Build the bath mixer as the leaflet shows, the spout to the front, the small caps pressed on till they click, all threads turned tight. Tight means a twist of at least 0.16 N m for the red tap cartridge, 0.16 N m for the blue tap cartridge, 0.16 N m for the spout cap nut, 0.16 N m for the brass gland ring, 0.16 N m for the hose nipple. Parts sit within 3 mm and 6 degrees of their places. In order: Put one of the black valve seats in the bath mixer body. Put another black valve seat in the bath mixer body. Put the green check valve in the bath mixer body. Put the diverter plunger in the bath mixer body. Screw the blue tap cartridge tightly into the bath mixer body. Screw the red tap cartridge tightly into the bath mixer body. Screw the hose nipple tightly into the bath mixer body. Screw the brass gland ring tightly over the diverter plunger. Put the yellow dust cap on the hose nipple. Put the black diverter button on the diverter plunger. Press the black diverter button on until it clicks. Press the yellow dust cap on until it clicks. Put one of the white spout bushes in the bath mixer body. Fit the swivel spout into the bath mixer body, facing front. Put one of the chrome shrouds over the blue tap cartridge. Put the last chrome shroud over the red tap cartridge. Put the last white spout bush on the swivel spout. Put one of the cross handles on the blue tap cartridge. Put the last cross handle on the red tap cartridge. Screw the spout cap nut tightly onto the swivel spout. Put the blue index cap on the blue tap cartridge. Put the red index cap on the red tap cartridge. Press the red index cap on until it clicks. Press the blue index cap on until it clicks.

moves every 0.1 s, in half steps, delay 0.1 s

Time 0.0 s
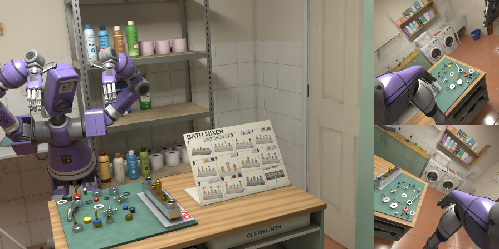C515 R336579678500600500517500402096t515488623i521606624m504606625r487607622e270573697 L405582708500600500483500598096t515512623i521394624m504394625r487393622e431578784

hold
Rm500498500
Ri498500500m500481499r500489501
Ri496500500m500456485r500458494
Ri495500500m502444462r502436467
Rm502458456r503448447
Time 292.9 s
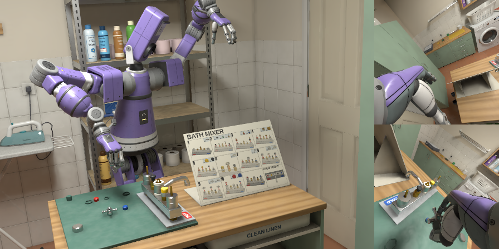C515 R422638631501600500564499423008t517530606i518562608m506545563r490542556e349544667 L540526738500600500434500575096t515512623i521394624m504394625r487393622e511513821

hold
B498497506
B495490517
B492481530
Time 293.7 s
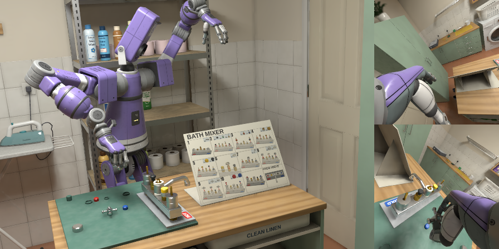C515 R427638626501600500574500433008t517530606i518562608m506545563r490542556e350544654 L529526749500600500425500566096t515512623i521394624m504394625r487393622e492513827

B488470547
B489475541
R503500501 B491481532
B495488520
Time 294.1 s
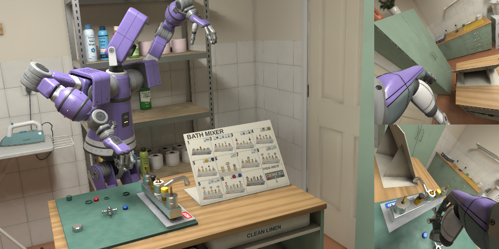C515 R432638622501600500583500444008t517530606i518562608m506545563r490542556e353544639 L516526758500600500416500555096t515512623i521394624m504394625r487393622e468513830

hold
hold
hold
hold
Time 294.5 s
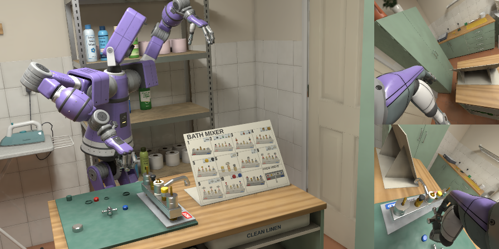C515 R434638622501600500584500446008t517530606i518562608m506545563r490542556e354544635 L515526760500600500415500553096t515512623i521394624m504394625r487393622e462513831

hold
hold
hold
hold
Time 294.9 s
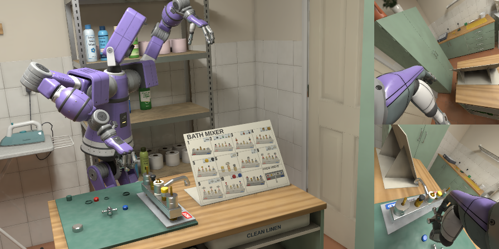C515 R434638622501600500584499446008t517530606i518562608m506545563r490542556e354544635 L515526760500600500415500553096t515512623i521394624m504394625r487393622e462513831

hold
hold
hold
Re486522499
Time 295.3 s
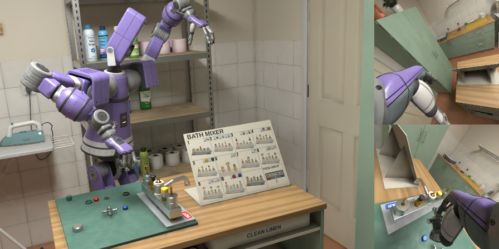C515 R434638622501600500584499446008t517530606i518562608m506545563r490542556e354544635 L515526760500600500415500553096t515512623i521394624m504394625r487393622e462513831

Re467542499
Re465550500
Re471546502
Re478542502
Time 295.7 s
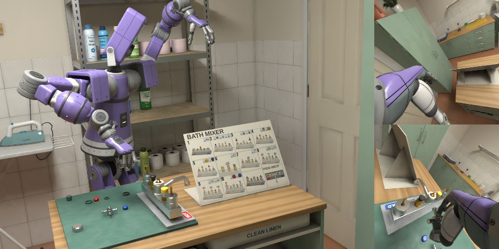C515 R434638622501600500584499446008t517530606i518562608m506545563r490542556e348551635 L515526760500600500415500553096t515512623i521394624m504394625r487393622e462513831

Rt500504499i501492496r500501500e480538503
Re483536503
Re488528503
Re492524502
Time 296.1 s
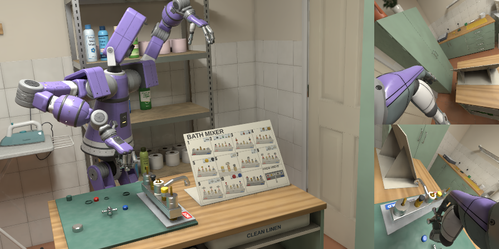C515 R434638622501600500584499446008t517530607i518562608m506545563r490543556e344559636 L515526760500600500415500553096t515512623i521394624m504394625r487393622e462513831

Re490520504
hold
Re494514501 Le502500499
hold
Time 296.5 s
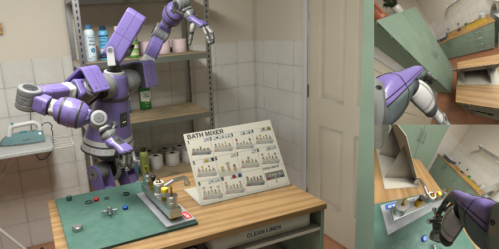C515 R434638622501600500584499446008t517530607i518562608m506545563r490543556e342563636 L515526760500600500415500553096t515512623i521394624m504394625r487393622e462513831

Re495514503
hold
Re492514502
hold
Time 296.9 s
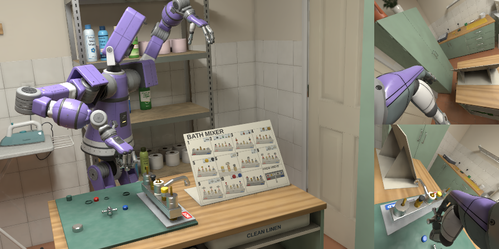C515 R434638622501600500584499446008t517530607i518562608m506545563r490543556e341566637 L515526760500600500415500553096t515512623i521394624m504394625r487393622e462512831

Re496512500
hold
Re497514502 Le498500501
hold
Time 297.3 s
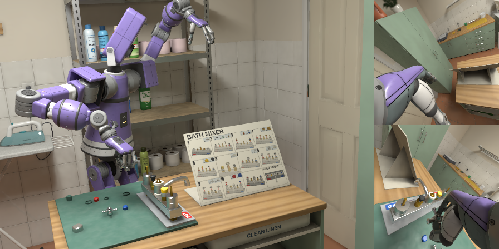C515 R434638622501600500584500446008t517530607i518562608m506545563r490543556e340569637 L515526760500600500415500553096t515512623i521394624m504394625r487393622e462513831

Re497512502 Le502500499
hold
Re497514502 Le500500500
hold
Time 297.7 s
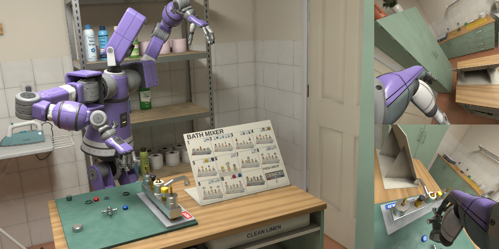C515 R434638622501600500584500446009t517530607i518562608m506545563r490543556e340571638 L515526760500600500415500553096t515512623i521394624m504394625r487393622e462513831

Re497514502 Le500500500
Re497516507
hold
hold
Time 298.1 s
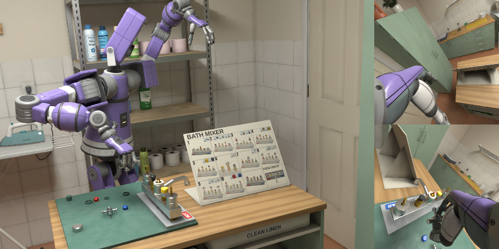C515 R434638622501600500584499446009t517530607i518562608m506545563r490543556e339575638 L515526760500600500415500553096t515512623i521394624m504394625r487393622e462513831

R501500502
R511500510500496500500
R521502522500490500500
R534502536500486500500
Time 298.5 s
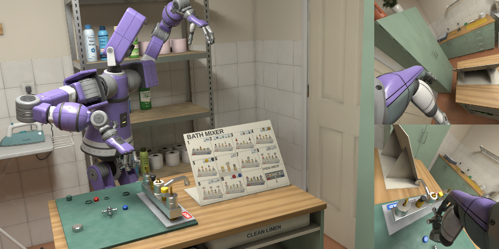C515 R435638624501600500585499448009t517530607i518562608m506545563r490543556e340575638 L515526760500600500415500553096t515512623i521394624m504394625r487393622e462513831

R543504546500482500500
R549504552500478500500
R550504554500476500500
R540502546500482500500
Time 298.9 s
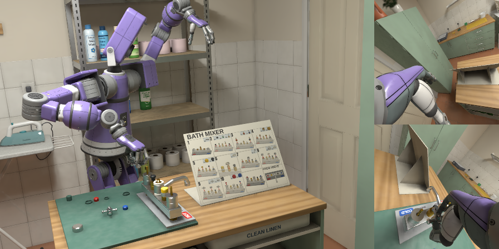C515 R445639634500600500592500461009t517530607i518562608m506545563r490543556e348572633 L515526760500600500415500553096t515512623i521394624m504394625r487393622e462513831

R529502532500488500500
R517502520500492500500
R509500511500494500500
R505500504
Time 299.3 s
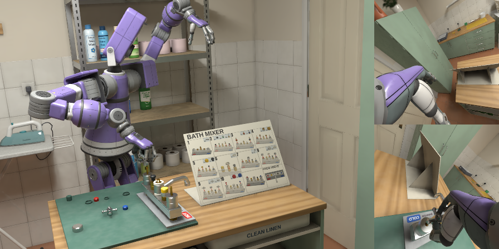C515 R451640640500600500595500469009t517530607i518562608m506545563r490543556e357570629 L515526760500600500415500553096t515512623i521394624m504394625r487393622e462513831

R503500501
hold
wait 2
R500504500500502500500
R501508502500504500500
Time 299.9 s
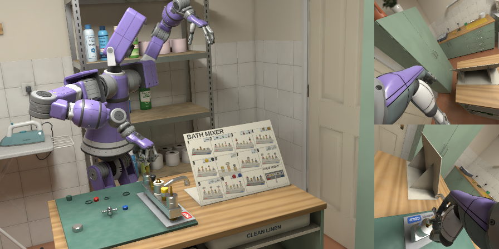C515 R451640640500600500595500470009t517530607i518562608m506545563r490543556e358570629 L515526760500600500415500553096t515512623i521394624m504394625r487393622e462513831

R499510503500504500500
R498510501
hold
R500502500
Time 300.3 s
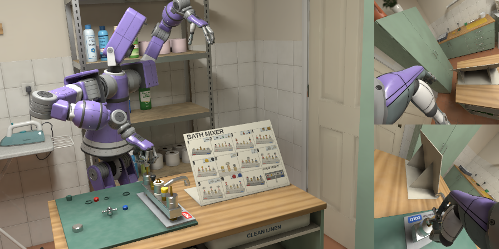C515 R451642641500600500595500467009t517530607i518562608m506545563r490543556e359570629 L515526760500600500415500553096t515512623i521394624m504394625r487393622e462513831

hold
hold
R500508500501500502500
R500516500
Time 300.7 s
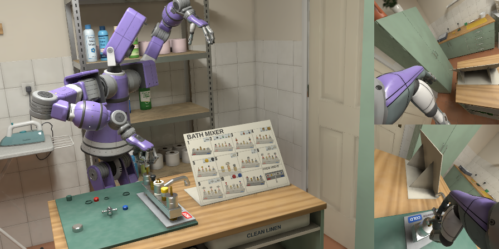C515 R451642641500600500595500468009t517530607i518562608m506545563r490543556e359570629 L515526760500600500415500553096t515512623i521394624m504394625r487393622e462513831

R500526500
R498530501
R498526501
R500518500
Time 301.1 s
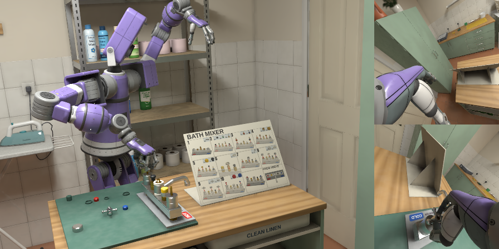C515 R451647641499600500595501468009t517530607i518562608m506545563r490543556e361571628 L515526760500600500415500553096t515512623i521394624m504394625r487393622e462513831

R500510500
hold
hold
Rt500503498i501494497
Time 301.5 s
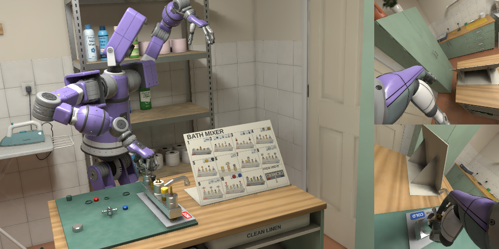C515 R451650640499600500595501468009t517530607i518562608m506545563r490543556e362572628 L515526760500600500415500553096t515512623i521394624m504394625r487393622e462513831

Rt500501499i500498499
Rt500499500i500501500
Rt500498500i500501500
R500496500t500497500i500502500
R500492500499500498500t500497500i500502500
